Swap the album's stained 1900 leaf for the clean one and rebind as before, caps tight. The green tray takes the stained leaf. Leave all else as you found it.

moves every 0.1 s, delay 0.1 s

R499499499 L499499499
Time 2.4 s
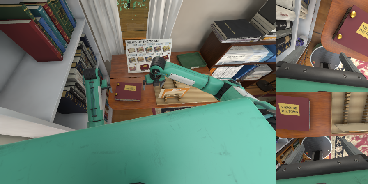C561 R527656344501600500598499519110e611614313 L436669341500600501598500519110e447649255 E489561

R500499498500501500500
R500497497500504500500
R501493495500509500500
R502489492500514500500e504497500
R504486489500519500500e506496499
R506483487500524501500e507495498
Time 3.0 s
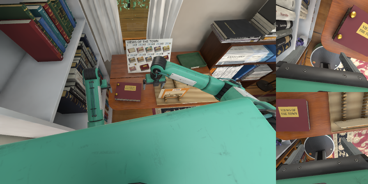C561 R527654343501600500600499507110e612613312 L436669341500600501598500519110e447649255 E489561

R506481485499527501500e508496497
R507481484499529500500e507496497
R507481484500529500500e507497497
R508482485500528500500e507496497
R508483486500526500500e507496497
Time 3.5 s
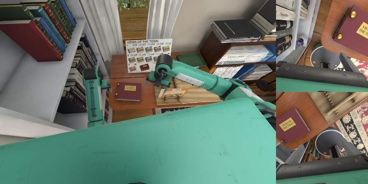C561 R531645336499600500591500459110e617611310 L436669341500600501598500519110e447649255 E489561

R506485487500522500500e505496498 L500499499
R505489489500517499500e503497499
R503492493500512499500e502498500
R501496496500506500500
R500498498500502500500
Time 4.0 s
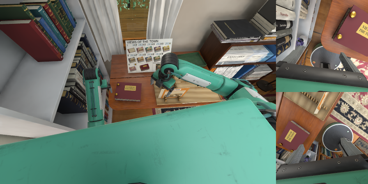C561 R534638330500600500570500429110e620609309 L436669341500600501598500519110e447649255 E489561

hold
hold
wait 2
R499499498
R498498497
hold
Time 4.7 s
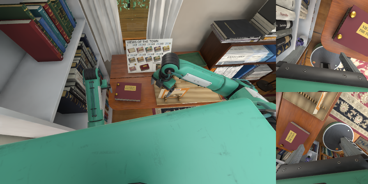C561 R534638330500600500569500428110e620609309 L436669341500600501598500519110e447649255 E489561

hold
hold
R499501499 L499501499
R499506499e499507501 L499506499e500506501
R499513499e499515501 L499513499e500515502
R500520499e500521500 L500521499e500521501
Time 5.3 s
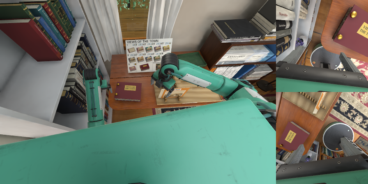C561 R534638330500600500569500428110e620609309 L436669341500600501598500519110e447648255 E489561

R500525499e501523499 L500525499e499522500
R500526499e500523498 L499526499e499522499
R499522498e499521500 L499521499e500521501
R499519498e499521501 L499519498e500521501
R499520499e499521501 L499520499e500521501
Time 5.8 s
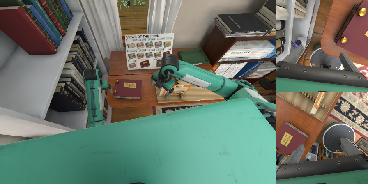C561 R534639329500600500569500428110e620609309 L436670341500600501598500519110e447648255 E489561

R499520499e499521501 L499521499e500521501
R499515499e499520502 L500516499e500520503
R499508499e498515503 L500508499e499515504
hold
L499499499
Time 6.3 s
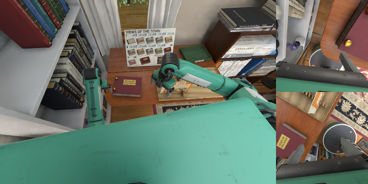C561 R534637330500600500569500428110e620609309 L436668341500600501598500520110e447649255 E489561

hold
hold
hold
B501497502
B503489507
